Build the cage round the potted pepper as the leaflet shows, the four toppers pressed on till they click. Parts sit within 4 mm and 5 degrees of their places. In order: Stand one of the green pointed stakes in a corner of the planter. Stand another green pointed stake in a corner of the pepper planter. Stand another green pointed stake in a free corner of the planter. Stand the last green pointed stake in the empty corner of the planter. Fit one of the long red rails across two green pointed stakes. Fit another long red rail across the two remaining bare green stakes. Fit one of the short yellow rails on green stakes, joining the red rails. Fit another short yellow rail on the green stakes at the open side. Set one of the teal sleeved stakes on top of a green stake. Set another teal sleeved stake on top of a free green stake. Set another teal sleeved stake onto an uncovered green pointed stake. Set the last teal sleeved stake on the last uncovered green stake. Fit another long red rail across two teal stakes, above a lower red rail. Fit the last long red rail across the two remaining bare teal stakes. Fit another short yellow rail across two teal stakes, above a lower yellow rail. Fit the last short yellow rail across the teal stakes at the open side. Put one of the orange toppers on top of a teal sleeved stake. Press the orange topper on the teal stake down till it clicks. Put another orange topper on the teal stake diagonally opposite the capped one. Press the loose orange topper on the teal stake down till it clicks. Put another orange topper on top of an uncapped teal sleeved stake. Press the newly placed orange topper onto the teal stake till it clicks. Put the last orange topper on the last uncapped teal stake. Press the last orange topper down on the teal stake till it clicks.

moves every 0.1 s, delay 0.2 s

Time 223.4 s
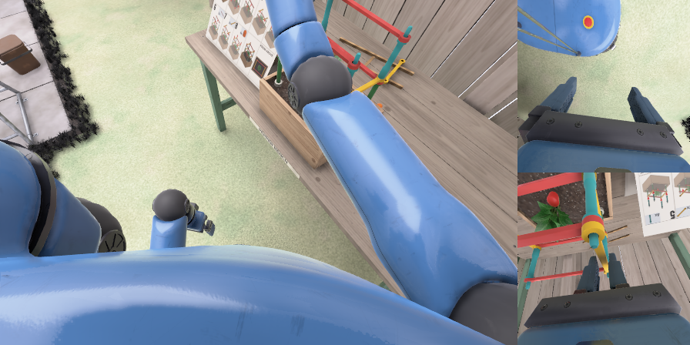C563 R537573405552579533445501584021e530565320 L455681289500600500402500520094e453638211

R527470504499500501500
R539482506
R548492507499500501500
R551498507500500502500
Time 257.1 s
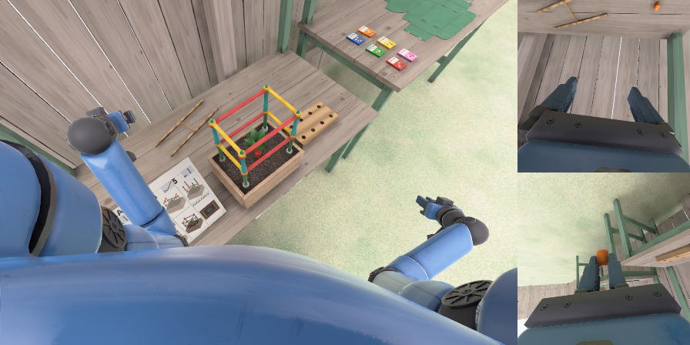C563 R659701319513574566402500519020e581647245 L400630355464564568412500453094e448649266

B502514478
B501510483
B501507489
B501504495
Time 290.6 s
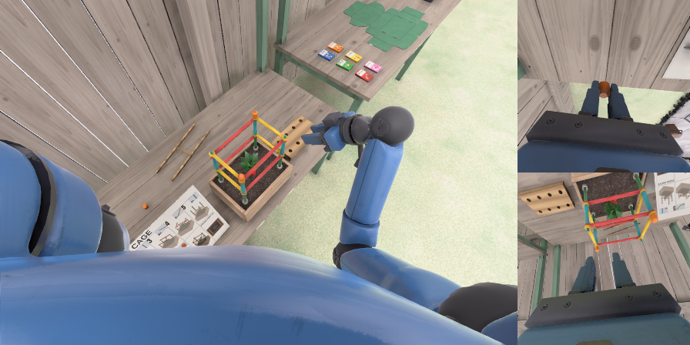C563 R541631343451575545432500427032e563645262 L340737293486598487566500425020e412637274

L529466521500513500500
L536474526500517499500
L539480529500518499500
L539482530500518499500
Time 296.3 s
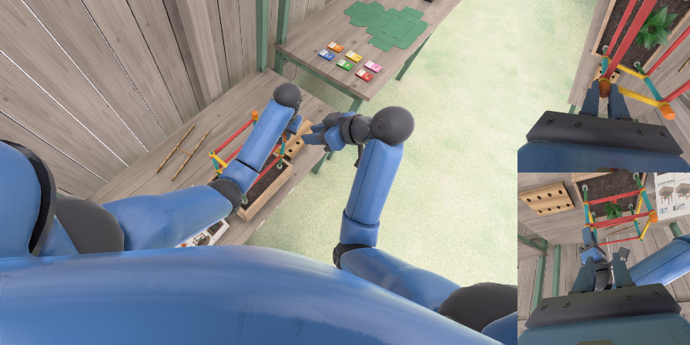C563 R541631343451575545432500427032e563645262 L530671372508598516412500547020e482634298

L500498500
L501491501
L502485503
L503485505
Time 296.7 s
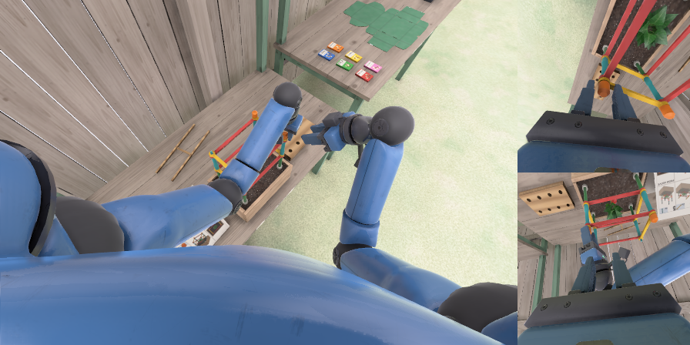C563 R541631343451575545432500427032e563645262 L530670372508598516412500547034e482634298

L503490506
L502495504
hold
hold
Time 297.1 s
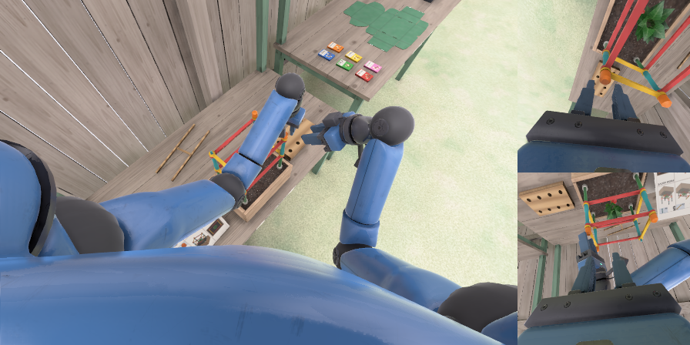C563 R540631343451575545432500427032e563645262 L531665374508598516412500547034e484632301

L500499499500500500466
hold
L500500500
hold
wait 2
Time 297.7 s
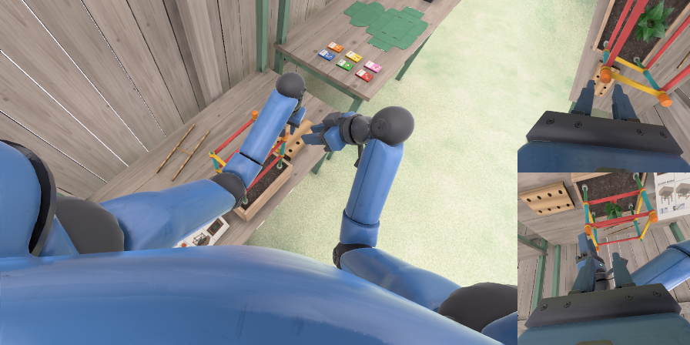C563 R541631343451575545432500427032e563645262 L531665374508598516412500547034e484632301

hold
hold
hold
hold
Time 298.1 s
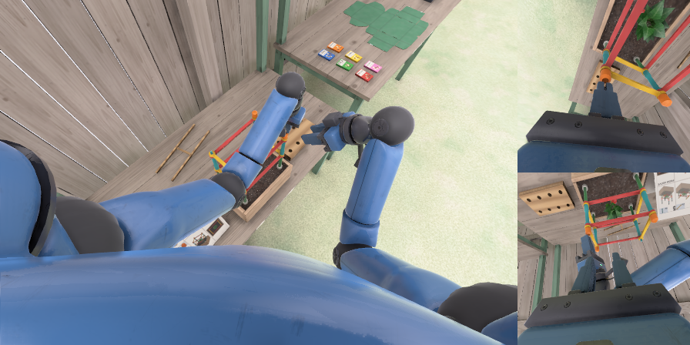C563 R541631343451575545432500427032e563645262 L531665374508598516412500547000e484632301

hold
L500503500
L500506500
L500508500
L500509499
L499512499
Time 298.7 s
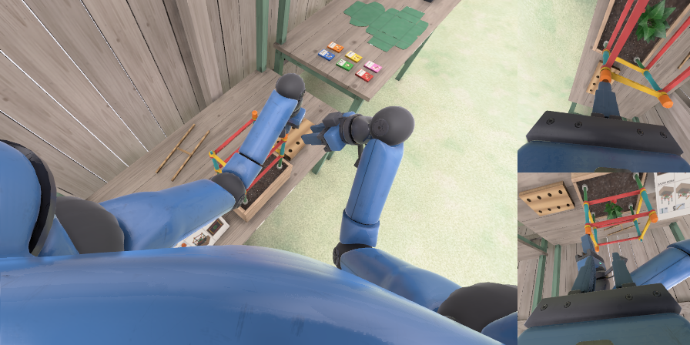C563 R541631343451575545432500427032e563645262 L531666374508598516412500547000e484632301

L499515500
R500501502
L499515500
hold
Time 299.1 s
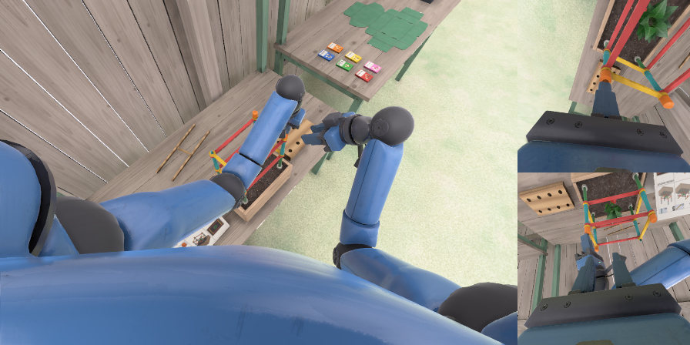C563 R541631344451574545432500427032e563645263 L532667375509598517412500547000e484632302

hold
L498502500
L498489500
L496473502
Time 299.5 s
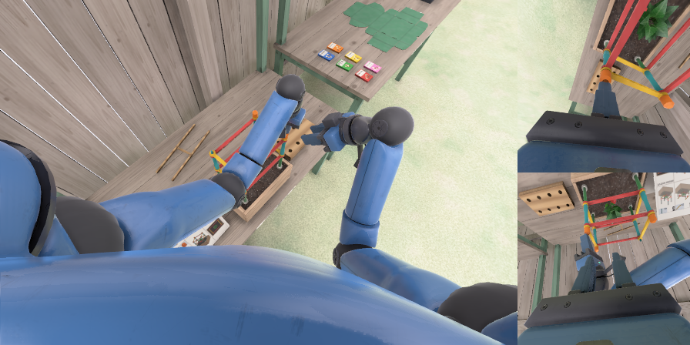C563 R540631344451574545432500427032e563645263 L532666375509598517412500547000e484632302

R500499500 L490463500500499500510
L479471498500497500506
L469485497500496500507
L458500497500496500500
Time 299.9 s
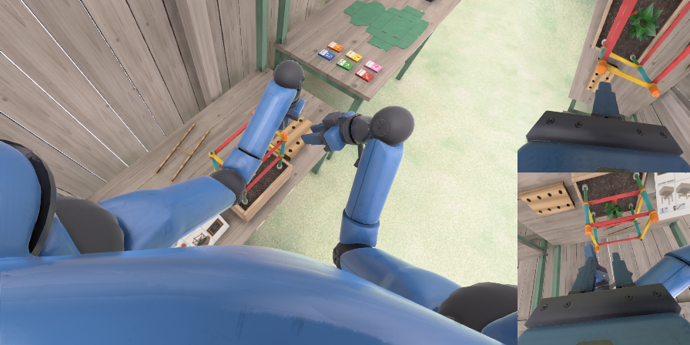C563 R540631343451575545432500427032e563645262 L528655374508598516411500546000e484630302

L452510498500495500506
L450515499499494501500
L450515499499494501500
L450514498499495500500
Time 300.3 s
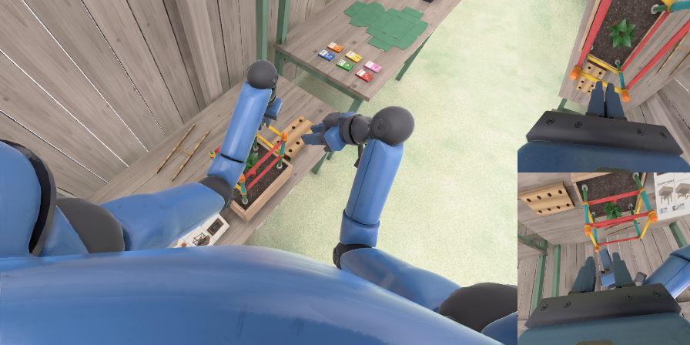C563 R540631343451575545432500427032e563645262 L509656374507598517408500540008e476635300

L450514497500495500505
L450514497500494501500
L450515496499494501500
L451515494499494501500
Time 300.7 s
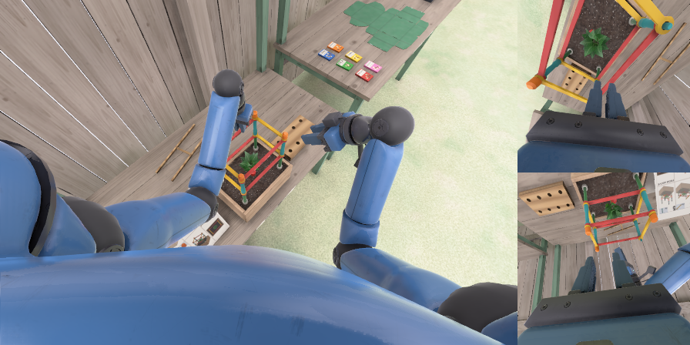C563 R540631343451575545432500427032e563645262 L486663373506598516405500532013e466640295

L451515492500494501505
L452515487500494500500
L454515482499494500503
L456514476499494501500
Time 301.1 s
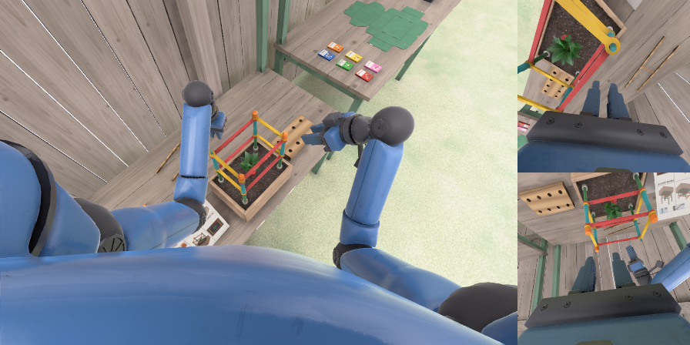C563 R540631343451575545432500427032e563645262 L465669370504599516403500523018e458643288

L458514473500495501500
L461517471500495500500
L466521471499495500504
L474529476499496501500
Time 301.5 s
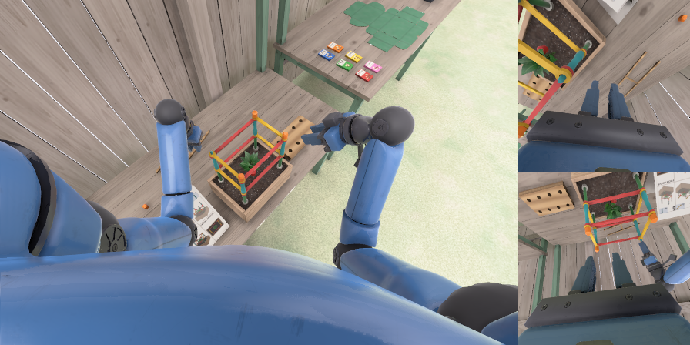C563 R540631343451575545432500427032e563645262 L445676359502599516401500515021e452647278

L482534484500497501500
L490530492
L496522497
L499512499
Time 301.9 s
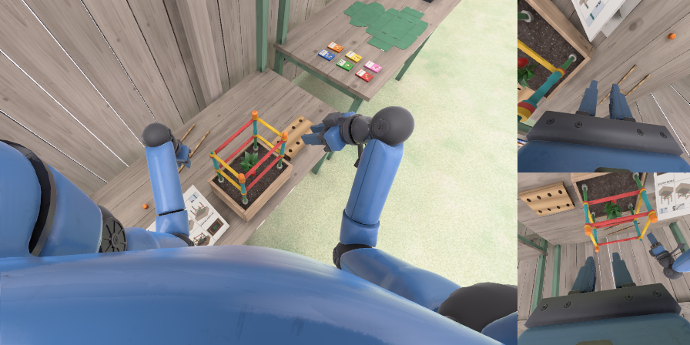C563 R540631343451575545432500427032e563645262 L435689350502599515400500509025e452649266

hold
hold
hold
hold
L500500500
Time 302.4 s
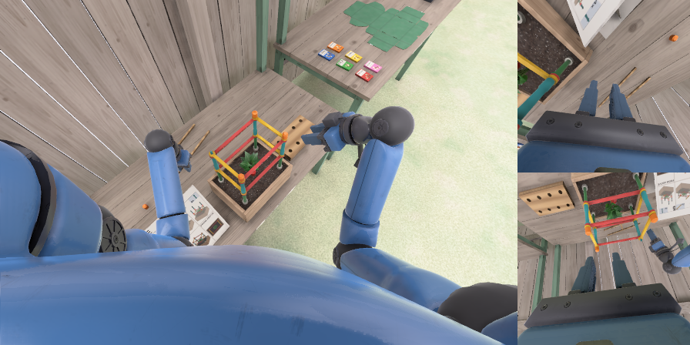C563 R540631343451575545432500427032e563645262 L434694350501599515400500509025e452649264

R500505500e500505501 L500505500e500505500
R500513500e500513501 L500512500e500513500
R500520500e500519500 L500519500e500519500
R500524500e500521498 L500524500e500521500
R500525500e500522497 L500525500e500521500
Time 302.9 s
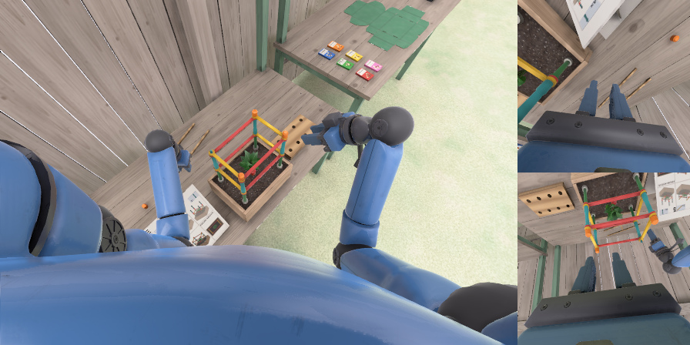C563 R540631343451575545432500427032e563645262 L434694350501599515400500509025e452649264

R500523500e500521499 L500523500e500521500
R500519500e500520501 L500520500e500521500
R500514500e501519505 L500515500e500520501
R500506500e501511506 Le500513501
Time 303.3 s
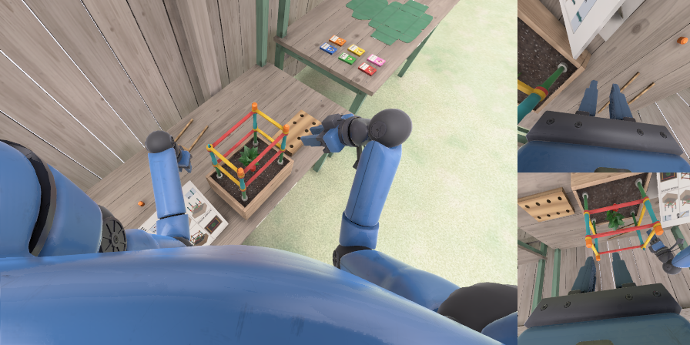C563 R540633343451575545432500427032e563646261 L434695350501599515400500509025e452649264

hold
hold
hold
hold
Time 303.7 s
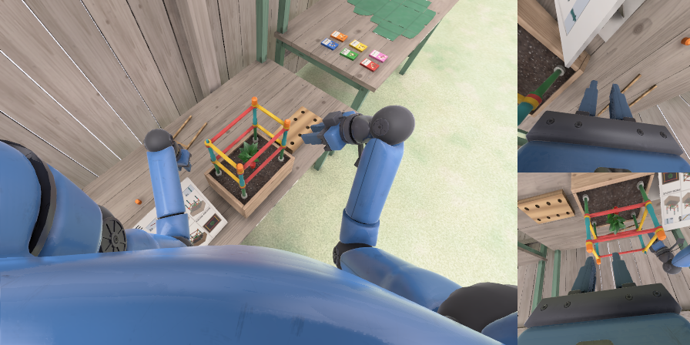C563 R540630343451575545432500427032e563645263 L434693350501599515400500509025e452649264

L488505496499498500500
L474511493499496500504
L462515490500495500500
L455518488500494500507
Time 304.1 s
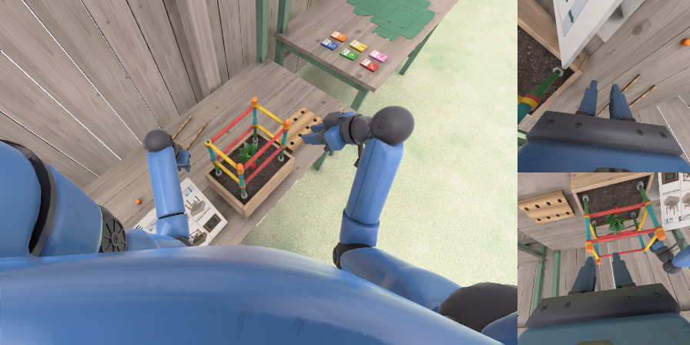C563 R540631343451575545432500427032e563645263 L432694349501599515400500508025e452649265

L451520486499493500500
L450519487499493500510
L450519487499494501500
L450519487499494501507
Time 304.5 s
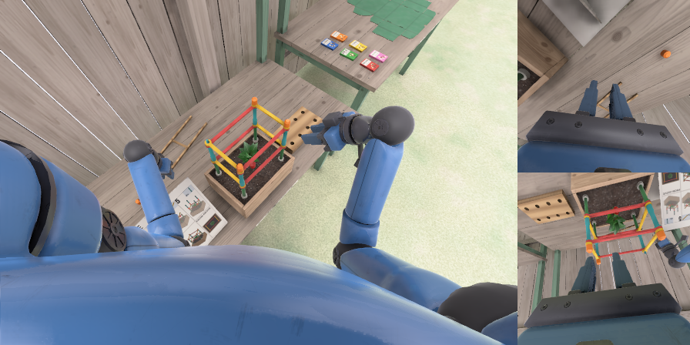C563 R540631343451575545432500427032e563645262 L413702344500599514400500499025e449649265

L450519487500493501500
L450520487500493501500
L451523488499494500500
L455528489499494500503
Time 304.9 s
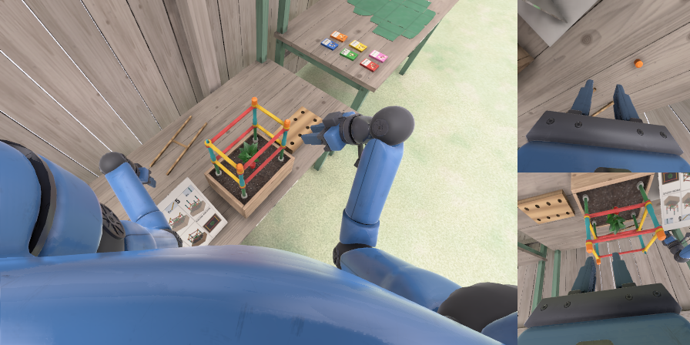C563 R540631343451575545432500427032e563645262 L391711339499599513401500489039e442648270

L467536492499495501500
L479541495
L490534497500499501500
L497523499
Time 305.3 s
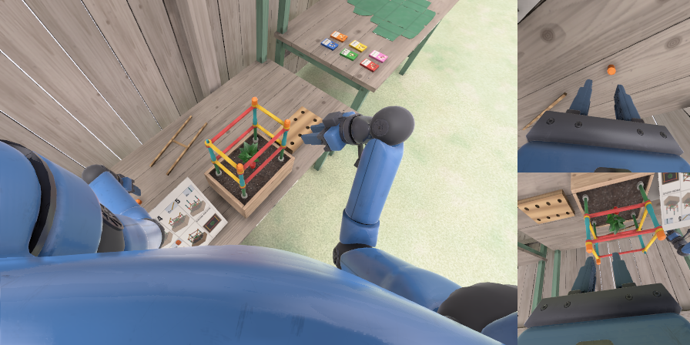C563 R540631343451575545432500427032e563645262 L372724334498599512402501480042e431644276

L500512500
hold
hold
hold
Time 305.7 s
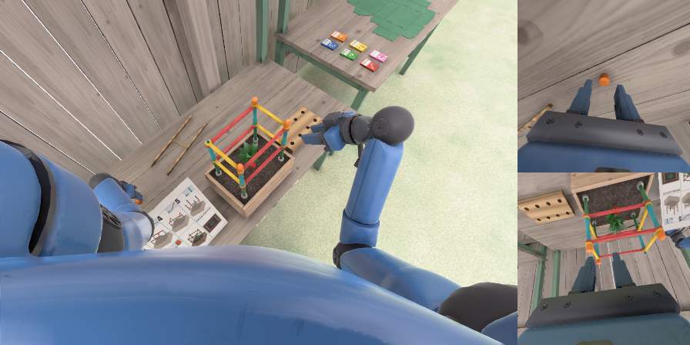C563 R540631343451575545432500427032e563645262 L369735333498599512402500480042e426642280

L500510500
L499520501500500500460
L499521501500500500460
L500517500500500500460
